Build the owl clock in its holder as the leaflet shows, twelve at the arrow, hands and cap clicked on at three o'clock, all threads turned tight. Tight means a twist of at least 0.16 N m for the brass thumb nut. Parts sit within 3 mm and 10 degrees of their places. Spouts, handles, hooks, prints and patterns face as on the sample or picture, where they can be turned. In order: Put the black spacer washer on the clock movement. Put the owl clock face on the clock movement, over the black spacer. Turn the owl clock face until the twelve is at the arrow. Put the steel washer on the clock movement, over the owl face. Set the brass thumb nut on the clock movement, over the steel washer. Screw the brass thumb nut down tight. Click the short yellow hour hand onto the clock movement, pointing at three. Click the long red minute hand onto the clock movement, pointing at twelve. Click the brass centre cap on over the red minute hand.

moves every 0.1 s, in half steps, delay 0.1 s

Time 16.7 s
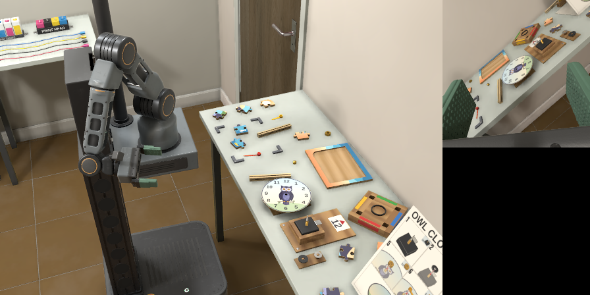C537 R446742553600507497495542409094e416669599

hold
B497500500
B489500500
B477500500
B465500500
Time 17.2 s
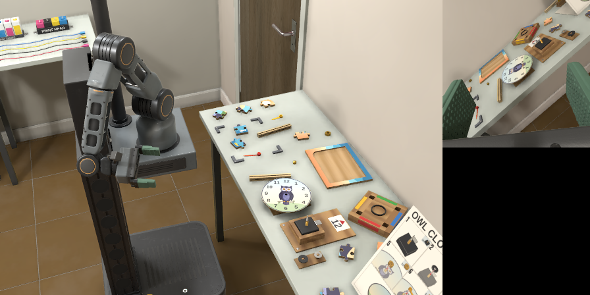C537 R442742552600507497494541409094e412669598

B454500500
B446500500
B440500500
B435500500
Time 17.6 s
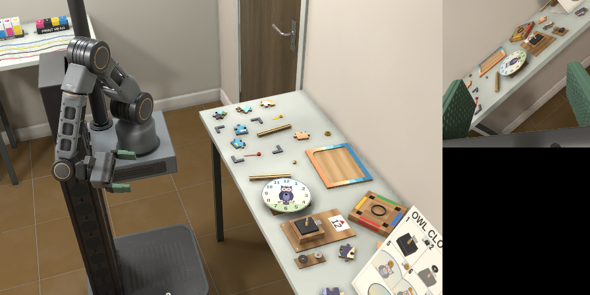C537 R424742547600507497495542409094e397669594

B432500500
B431500500
B433500500
B438500499
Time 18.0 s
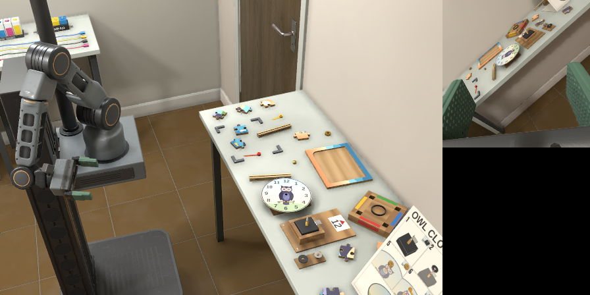C537 R396742540600507497495542409094e370669586

B444500499
B451500500
B461500500
B472500500
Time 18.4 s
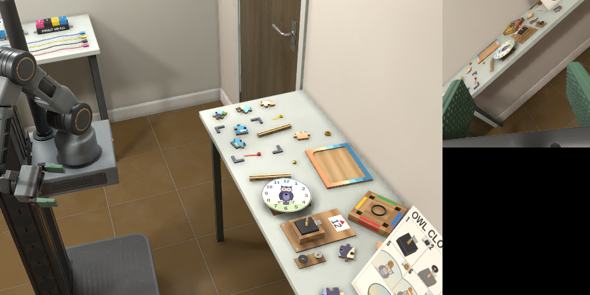C537 R374742534600507497495542409094e347669580

B484500500
hold
hold
hold
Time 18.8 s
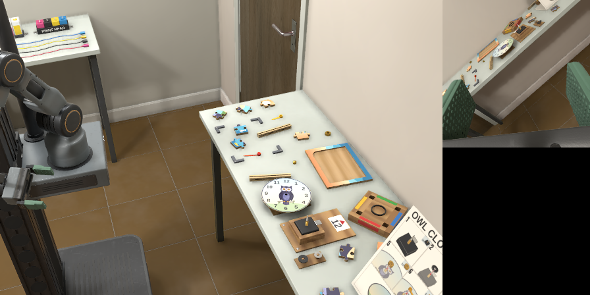C537 R369742532600507497494542409094e339669578

hold
hold
hold
hold
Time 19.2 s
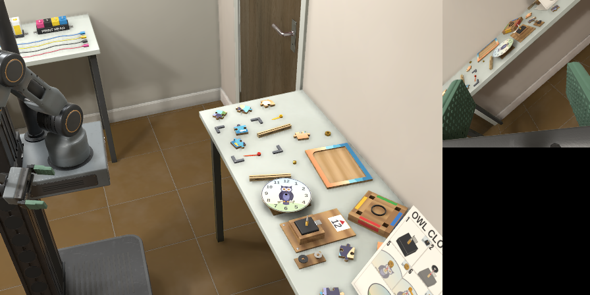C537 R369742532600507497494542409094e339669578

hold
B504500495
B512500485
B522499471
R503500501 B532499458
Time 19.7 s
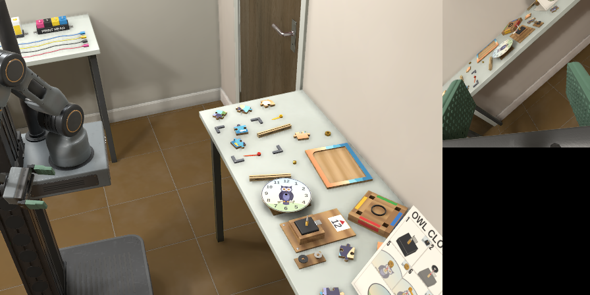C537 R369742532600507496493542409094e341669578

B541498448
B549497439
B555496430
R500500500 B559496426
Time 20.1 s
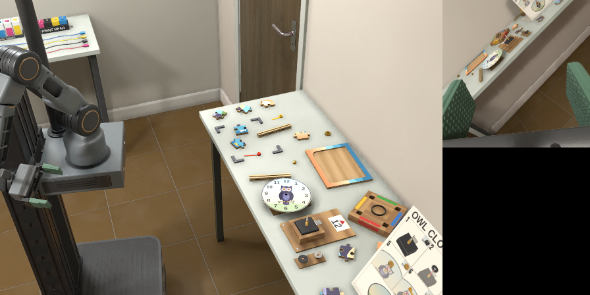C537 R374742532598507481480542411094e352669582

B562496423
B563495422
B563495421
B560496425
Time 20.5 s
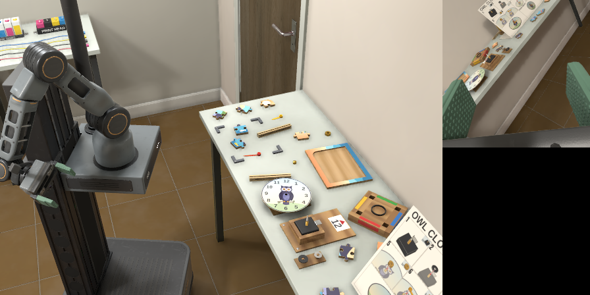C537 R381741531590507457458541419094e376669584

B556496432
B550497438
B543497447
B535498458
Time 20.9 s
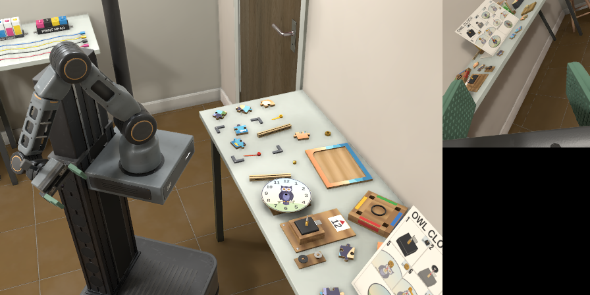C537 R388742528580507440443541429094e391669582

B526499469
R500500500 B515499483
hold
hold
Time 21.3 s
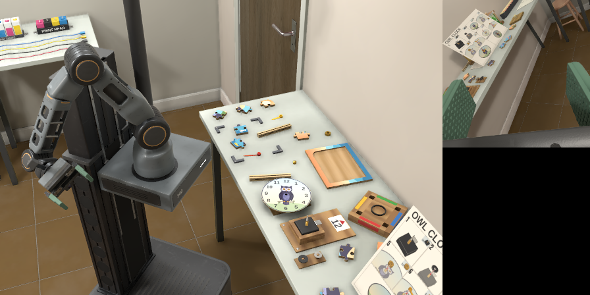C537 R391742526575507434438541434094e397669580

hold
hold
R526502489504492503460 B500500500
R550504478508484507460
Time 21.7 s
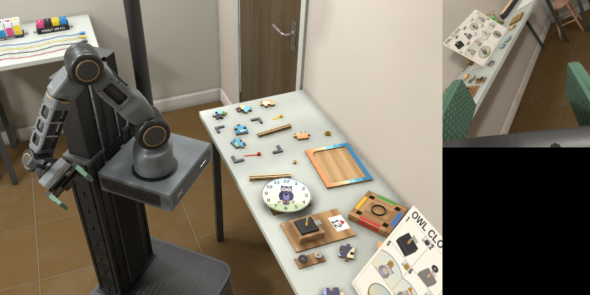C537 R391742526575507434438542434094e398668580

R562506472511480508460
R561506474511480508500
R566506474511478508462
R574506470510476510500
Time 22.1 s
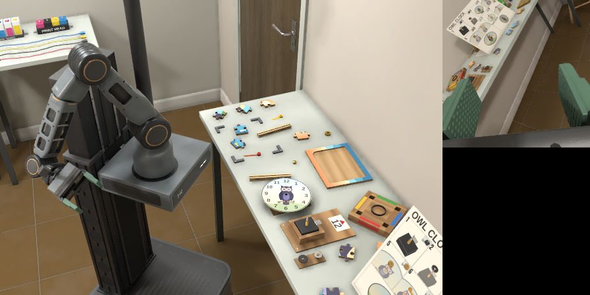C537 R403743521583516447446544428071e404666576

R584508467510472515500
R592508465511470517500
R597508465510470519500
R599508465507470521500
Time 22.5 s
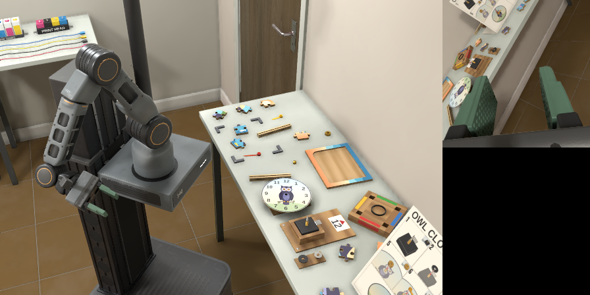C537 R421745514590529467457544422046e413665572

R600508467505470522500
R603510468503470523500
R604512470501470522500
R605510472501472522500
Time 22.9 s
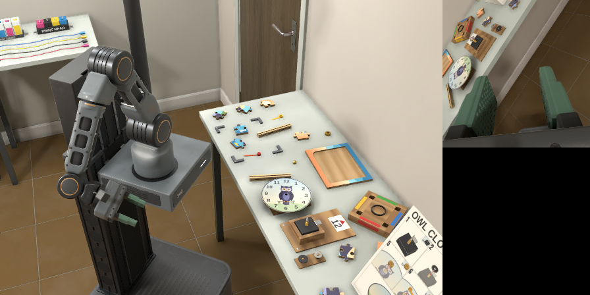C537 R440746508589542485466542416046e420664569

R606510473498476522500
R607512475495478521500
R606512478495480521500
R607512480492482520500
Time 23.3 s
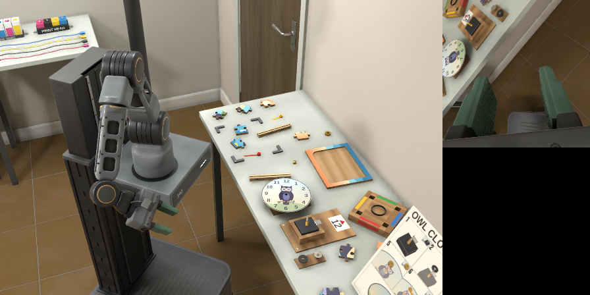C537 R462749502583556501477536410046e429665565

R608512486491484518500
R609512488489486517500
R608512490489490517500
R610512494488492515500
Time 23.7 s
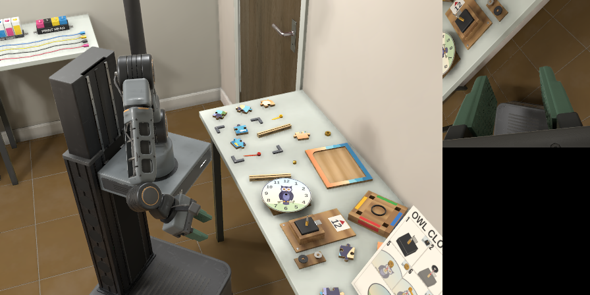C537 R487752498572569508485527405046e441667561

R611512500487492514500
R611512505488494511500
R609514510487496509500
R607514514486496507500
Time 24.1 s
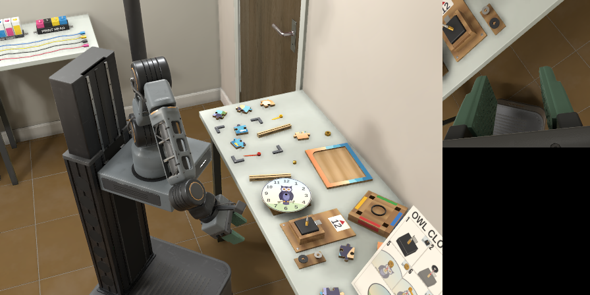C537 R508754498565576506487518403046e448669560

R608514520486498507500
R605514523485498506500
R593512526488500502500
R576512523489500501500
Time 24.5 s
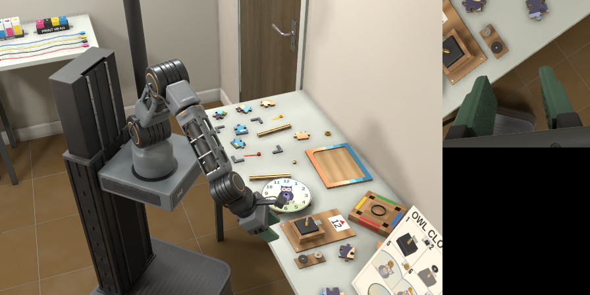C537 R533758503560580499489506401046e461672561

R566508522491500500500
R556508520491500500500
R534504514
R512502505
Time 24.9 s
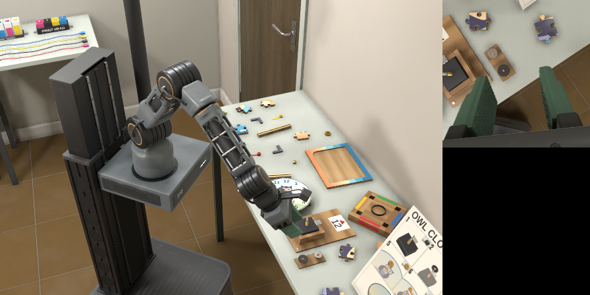C537 R545760507560580494489501401046e466674562

hold
hold
R506518508503498505500
R513538516505496513500
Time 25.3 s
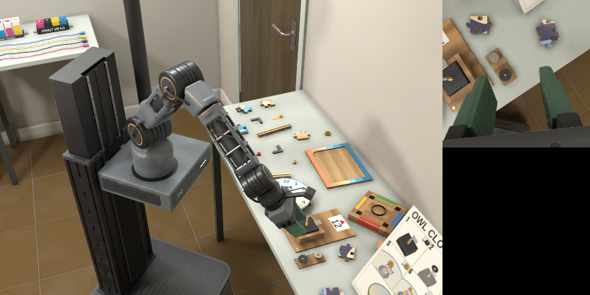C537 R546760508560580493489500401046e466674563

R523560526505496522500
R527576533506496528500
R528586535503496528500
R525590530500498525500
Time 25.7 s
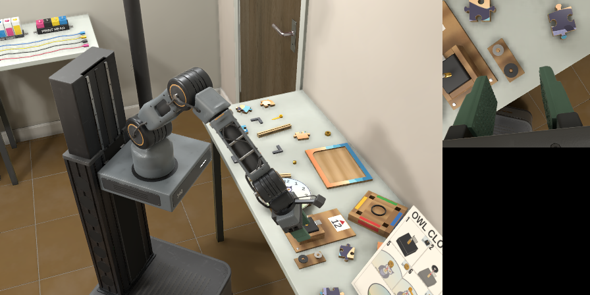C537 R550771513548588498492502400046e474680561

R519588524499498519500
R513582516499498512500
R506566506499500507500
R504546503499500503500
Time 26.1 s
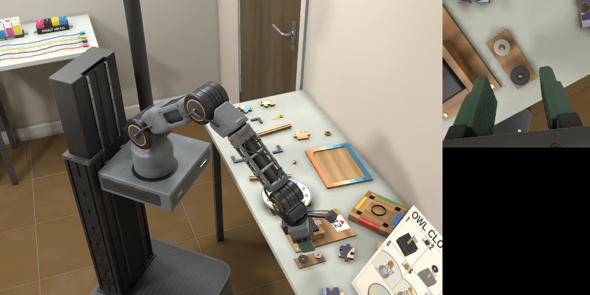C537 R555790518535594499493501400046e484691559

R501522502
hold
R497500499
hold
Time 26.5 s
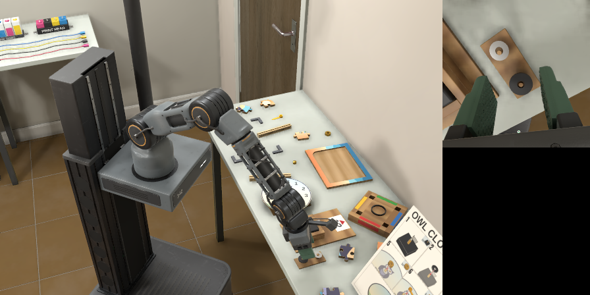C537 R555796518534594499493501400046e486694558

R500504500
R502518499
R502534499
R499542498
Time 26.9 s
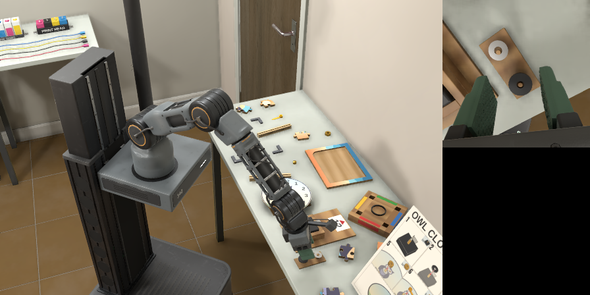C537 R555797518534594499493501400046e486695557

R499538498
R500524500
hold
R500500500
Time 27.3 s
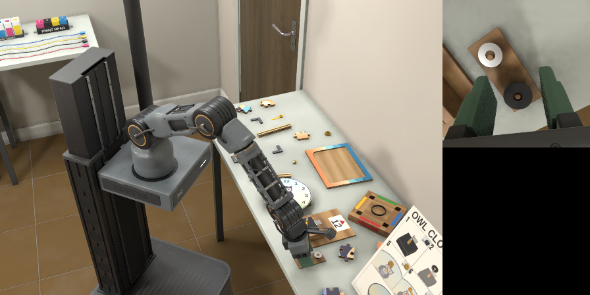C537 R555805518534594499493501400046e488700556

R500500500499500498480
hold
hold
hold
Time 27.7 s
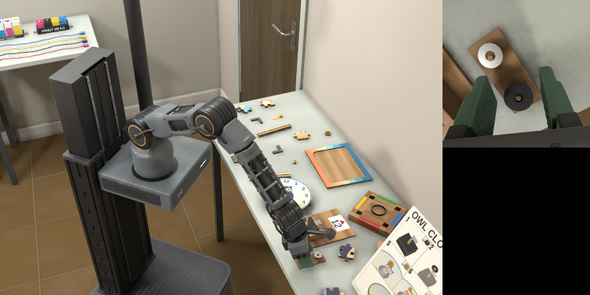C537 R555805518534594498493501400046e488700556

hold
hold
hold
hold
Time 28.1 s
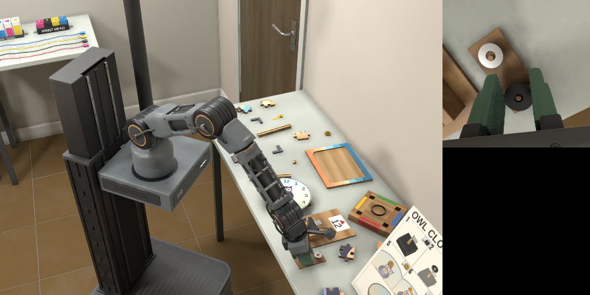C537 R555805518534594498493501400028e488700556

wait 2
R500476500
R499450503
R501424515
R506414533501500502500
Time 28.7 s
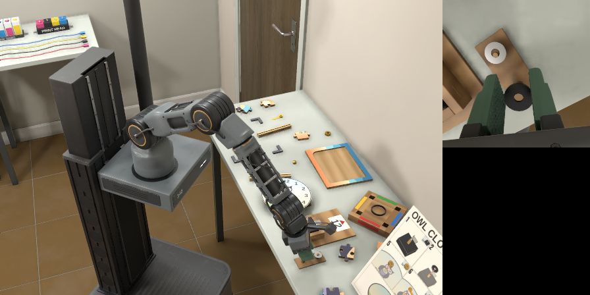C537 R555798518535594498493500400028e487696557

R512428561
R515454587501502502500
R517480600
R518494599500500500500
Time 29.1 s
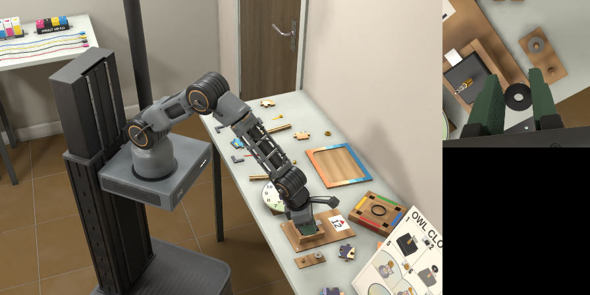C537 R558785532534594498492501400028e484686566

R514502578
R511500555
R505500527
R503500510
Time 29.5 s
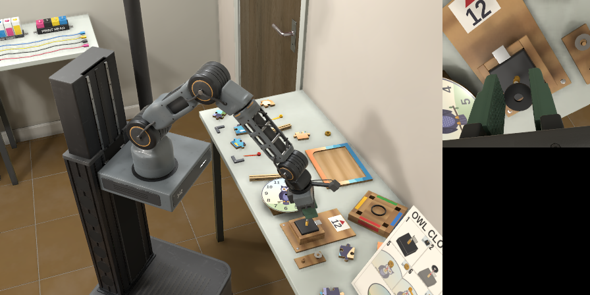C537 R560785547534594498493500400028e485682574

hold
hold
R500512500
R502526499
R502536499
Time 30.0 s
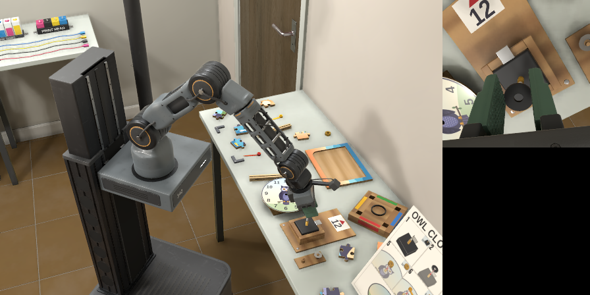C537 R561786548534594498493500400028e485683574

R501536497
R499534498
R500532500
R500530500
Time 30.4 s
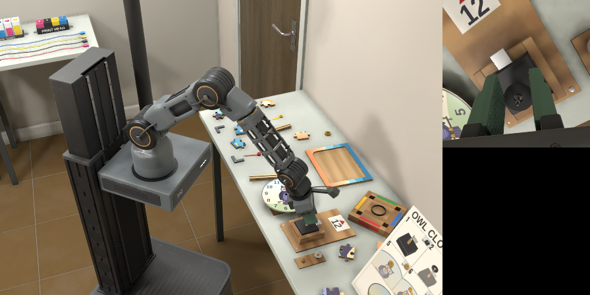C537 R561793547534594498493501400028e488687573

R498526501
hold
R500504500
hold
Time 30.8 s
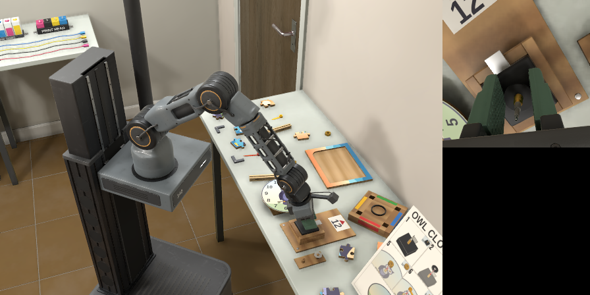C537 R561798547534594498493500400028e490689572

hold
R500500500500500500518
hold
hold
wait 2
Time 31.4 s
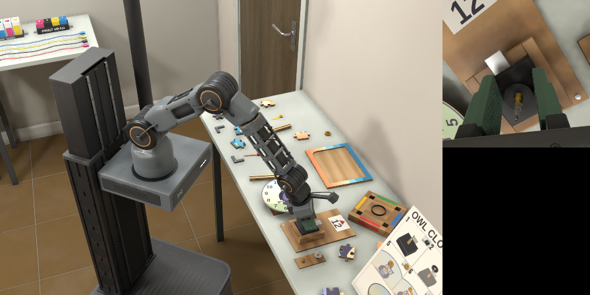C537 R561798548534594498493500400038e490689572

hold
R500498500
R500478500
R498454501497496499500
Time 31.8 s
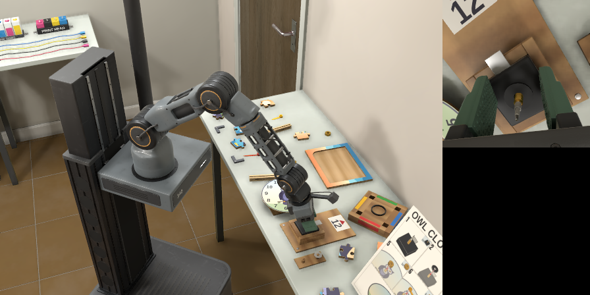C537 R561798548534594498493500400046e490689572

R491430505486486496500
R483424511474472493470
R476446515463458490500
R472478519455450488500
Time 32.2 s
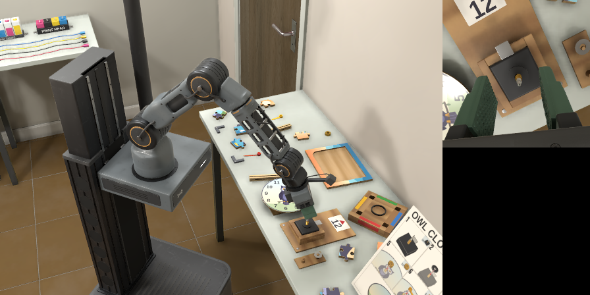C537 R558784549538592491507488401045e484681576

R470498520454446486500
R469502523456444485500
R467506524459442486500
R467508527459442483500
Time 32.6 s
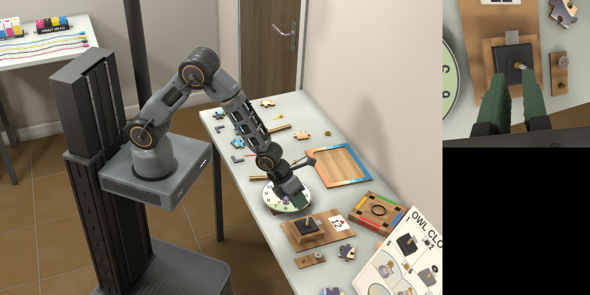C537 R552783553553583481540455420016e478674581

R466508529462442479500
R465508532464442478500
R463510533466442475500
R461512537469442471500
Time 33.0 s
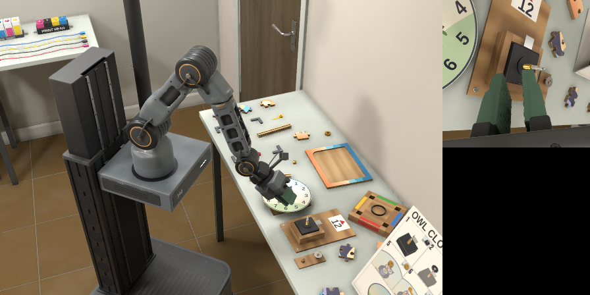C537 R545785560572569486559430458016e476673580

R455512540474444464500
R453512543478446459500
R451512544486450456500
R451512544492456450500
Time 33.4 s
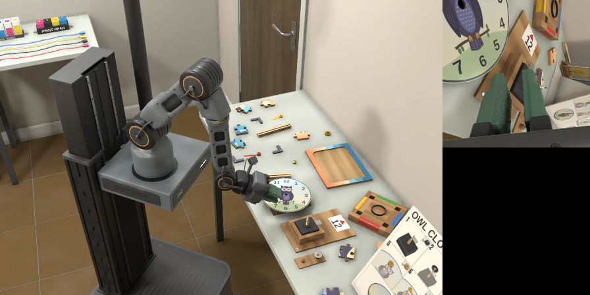C537 R535787569588547508547412495016e480678572

R454510540500466448500
R455510535505476450500
R463508529507484458500
R472506519506488465500
